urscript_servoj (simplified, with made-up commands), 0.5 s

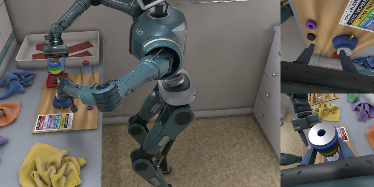R joints 104 28 -117 85 -20 38 -73, 520 23 206, 0 82 -58, 100 0 0, 55. L joints 95 49 -115 105 123 -41 123, 442 101 99, -1 -64 -77, 100 -1 0, 68. Torso joints 397. Base. Camera 212 1245 1003, -6 -78 -62, -100 9 -2
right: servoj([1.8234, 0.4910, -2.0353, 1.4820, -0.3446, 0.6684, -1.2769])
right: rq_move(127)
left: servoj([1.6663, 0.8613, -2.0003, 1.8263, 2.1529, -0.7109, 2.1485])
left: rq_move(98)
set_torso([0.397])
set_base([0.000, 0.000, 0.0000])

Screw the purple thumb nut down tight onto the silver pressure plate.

right: servoj([1.8196, 0.4918, -2.0346, 1.4821, -0.3449, 0.6661, -1.2801])
right: rq_move(145)
left: servoj([1.8647, 0.6812, -2.1683, 1.9257, 1.9121, -0.8195, 2.4550])
left: rq_move(130)
set_torso([0.399])
set_base([0.000, 0.000, -0.0001])
